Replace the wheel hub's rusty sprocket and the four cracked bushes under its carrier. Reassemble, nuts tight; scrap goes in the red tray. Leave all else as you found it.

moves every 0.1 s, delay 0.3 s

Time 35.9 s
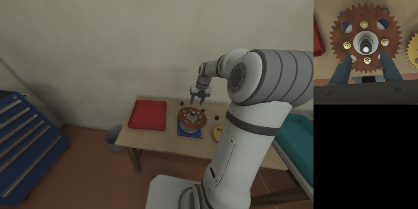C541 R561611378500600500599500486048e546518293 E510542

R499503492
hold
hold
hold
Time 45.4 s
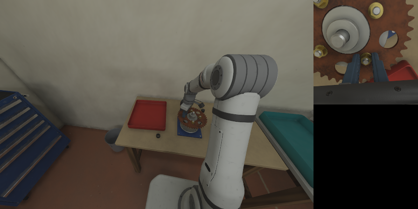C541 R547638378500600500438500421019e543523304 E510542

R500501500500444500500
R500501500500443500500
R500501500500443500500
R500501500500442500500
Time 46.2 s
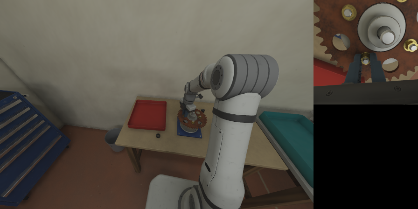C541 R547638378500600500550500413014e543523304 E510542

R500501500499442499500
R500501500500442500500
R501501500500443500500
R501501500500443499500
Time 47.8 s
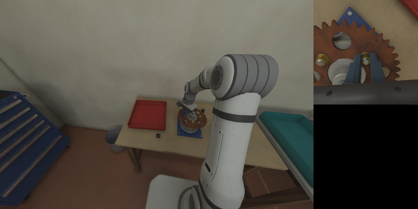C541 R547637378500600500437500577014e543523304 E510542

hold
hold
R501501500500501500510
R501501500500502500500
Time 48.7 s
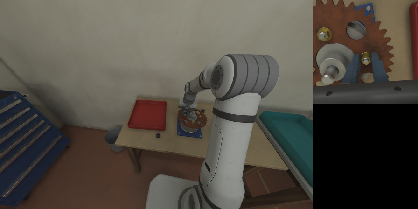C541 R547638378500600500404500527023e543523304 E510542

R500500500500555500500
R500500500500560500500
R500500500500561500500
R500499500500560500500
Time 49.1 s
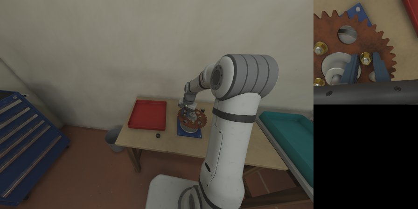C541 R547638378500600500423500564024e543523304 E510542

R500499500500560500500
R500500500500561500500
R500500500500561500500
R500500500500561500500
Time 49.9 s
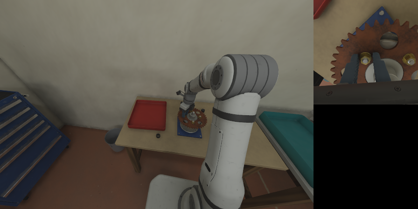C541 R547638378500600500579500561024e543523304 E510542

R500500500501561500500
R500499500500560501500
R500499500500560501500
R500500500500561500500
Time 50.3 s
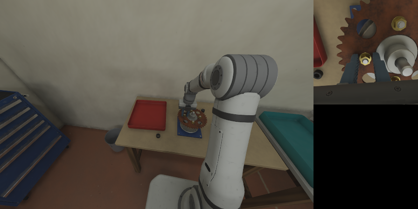C541 R547638378500600500599500487024e543523304 E510542

R500500499500561500500
R500500500500561500500
R500500500501560500500
R500500500501560500500
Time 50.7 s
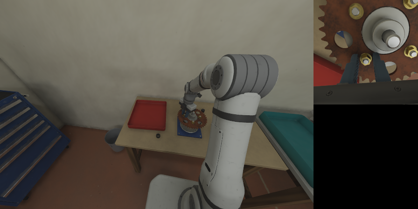C541 R547638378500600500542500409024e543523304 E510542

R500499499500557501500
R500500500500536501500
R500500500500513500500
hold
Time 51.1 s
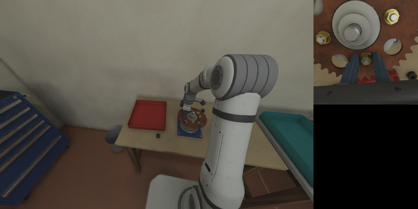C541 R547638378500600500456500410024e543523304 E510542

hold
R500500500500500500476
R500500500500499500500
R500500500500497500500
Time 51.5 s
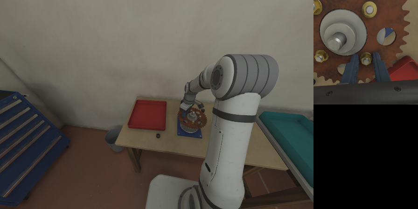C541 R547638378500600500430500429024e543523304 E510542

R500499500500493500500
R500500500500482500500
R500501500500470500500
R500501500500456500500
R500500500500445500500
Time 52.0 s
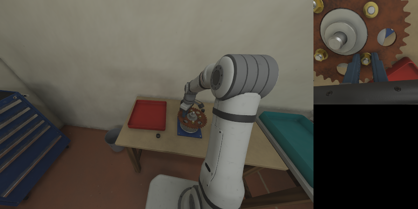C541 R547637378500600500433500425014e543523304 E510542

R500500500500440500500
R500500500500439500500
R500500500500439499500
R500501500500439500500
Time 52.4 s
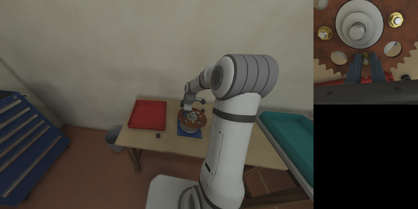C541 R547637378500600500488500401014e543523304 E510542

R500501500500439500500
R500501500500440500500
R500501500500440500500
R500501500500439500500
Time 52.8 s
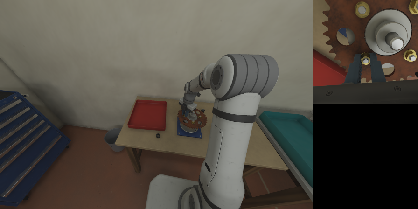C541 R547637378500600500570500429014e543523304 E510542

R500501500500439500500
R501501500500439500500
R501501500500439500500
R501501500500440500500
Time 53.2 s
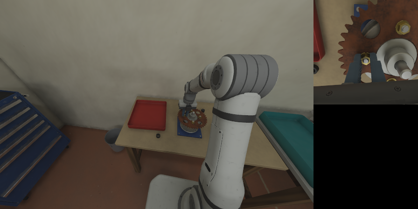C541 R547637378500600500600500499014e543523304 E510542

R501501500500440500500
R501501500500439500500
R501501500501439500500
R501501500501439500500
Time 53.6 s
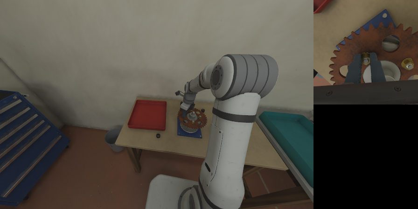C541 R547637378500600500554500584014e543523304 E510542

R501501500500439499500
R501501500500440499500
R501501500500440500500
R501501500500443500500
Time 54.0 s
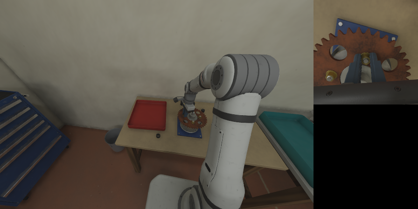C541 R547637378500600500479500598014e543523304 E510542

R501501500500464500500
R501501500500487500500
hold
hold
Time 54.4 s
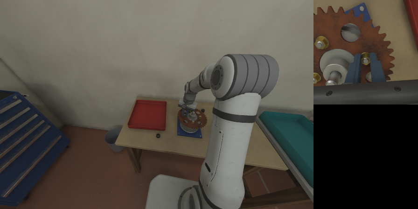C541 R547637378500600500407500536014e543523304 E510542

R500500500500500500500
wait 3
R500500500500501500510
hold
R501501500501503500500
R501501500501507500500
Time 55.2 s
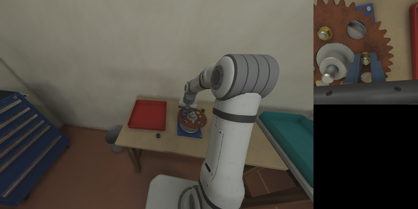C541 R547637378500600500403500525014e543523303 E510542

R500500500500518500500
R499499500499530500500
R500500500500544500500
R500500500500555500500
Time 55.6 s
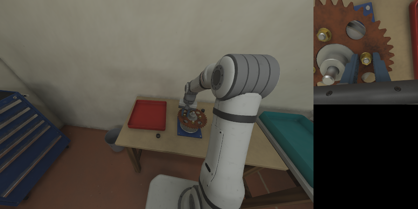C541 R547637378500600501405499530024e543523303 E510542

R500500500500560500500
R500500500500560500500
R500500500500560500500
R500499500500561500500
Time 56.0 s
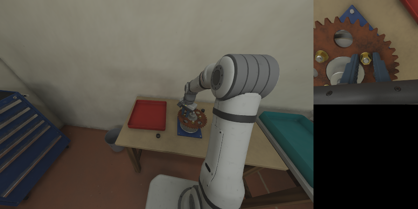C541 R547637378500600500439500579024e543523304 E510542

R500499500500561500500
R500500500500560500500
R500500500500560500500
R500500500500561500500
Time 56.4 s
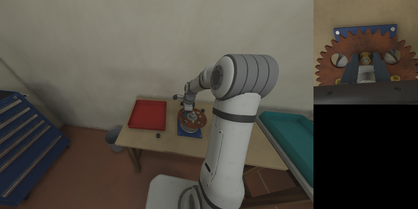C541 R547637378500600500524500597024e542523304 E510542

R500500500500561500500
R500500500501561501500
R500500500501561501500
R500499499500560500500
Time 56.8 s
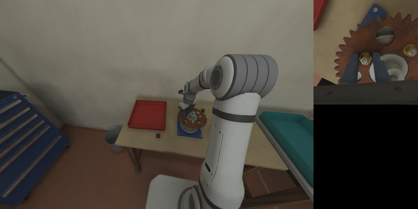C541 R547637378500600500591500542024e542523304 E510542

R500499499500560500500
R500500500500561500500
R500500500500561501500
R500500500500560501500
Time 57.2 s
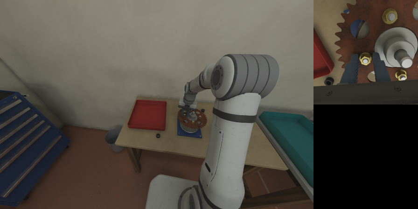C541 R547637378500600500594500466024e543523304 E510542

R500500500500560500500
R500500500500561500500
R500500500500561500500
R500499500500557500500
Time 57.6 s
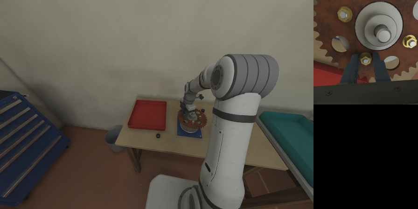C541 R547637378500600500521500402024e543523303 E510542

R500499500500536500500
R500500500501513500500
hold
R500500500500500500500
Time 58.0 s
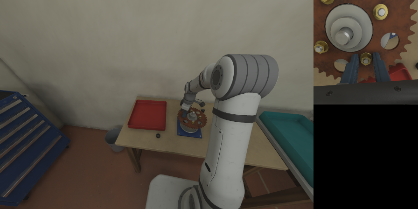C541 R547637378500600500438500421024e543523304 E510542

hold
hold
R500499499500499500476
hold
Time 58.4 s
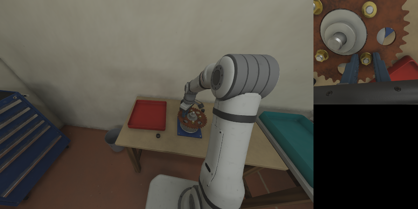C541 R547637378500600500430500429024e543523304 E510542

R500500500500497500500
R500500500500493500500
R500500500500482500500
R500500500500470500500
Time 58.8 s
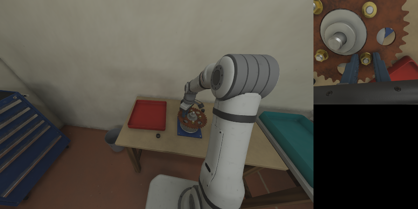C541 R547637378500600500430500428022e543523303 E510542

R500500500500456500500
R500500500500445500500
R500500500500441500500
R500500500500440500500
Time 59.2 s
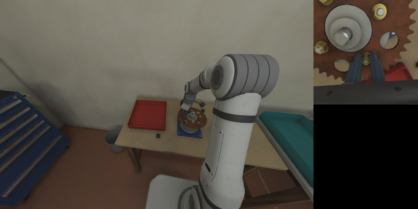C541 R547637378500600500451500413014e543523303 E510542

R500500500500439499500
R500500500500439499500
R500500500500439500500
R500500500500440500500
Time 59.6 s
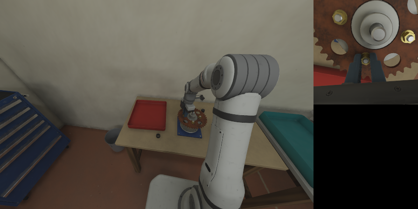C541 R547637378500600500532500405014e543523304 E510542

R500500499500440500500
R500500499500439500500
R500500499500439499500
R501500499500439499500
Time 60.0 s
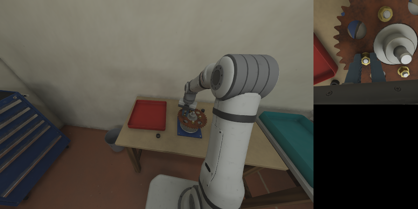C541 R547637378500600500590500456014e543523304 E510542

R501500499500439500500
R501500500500439499500
R501500500500440499500
R501500500500440499500
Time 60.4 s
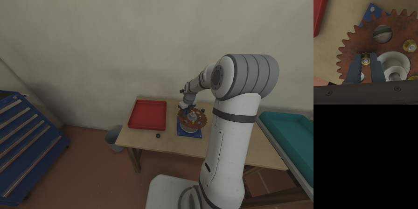C541 R547637378500600500585500552014e543523303 E510542

R501500500500439499500
R501500500500439500500
R501500500500439500500
R501500500501439499500
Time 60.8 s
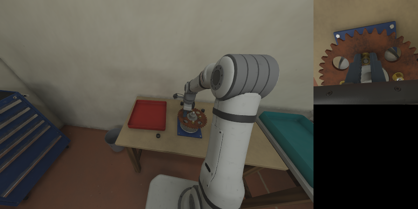C541 R547637378500600500513500599014e543523304 E510542

R501500500501439499500
R501500501500444499500
R501500501500465500500
R501500501500487500500
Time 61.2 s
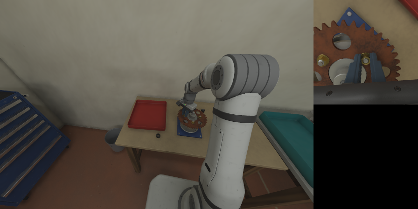C541 R547637378500600500430500571014e543523303 E510542

hold
hold
R500500500500500500500
hold
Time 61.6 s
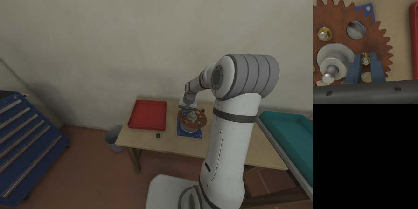C541 R547637378500600500403500525014e543523303 E510542

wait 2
R500500500500501500510
hold
R501500501500503500500
R501500501500507500500
R500500500500518500500
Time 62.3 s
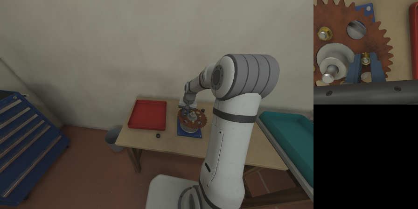C541 R547637378500600500403500526014e543523303 E510542

R500500499500530500500
R500500500500544500500
R500500500500555500500
R500500500500559500500
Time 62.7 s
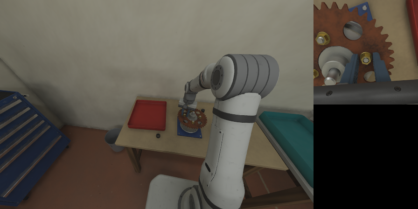C541 R547637378500600500410500543024e543523304 E510542

R500499500500560500500
R500499500500561500500
R500500500500561500500
R500500499500560500500
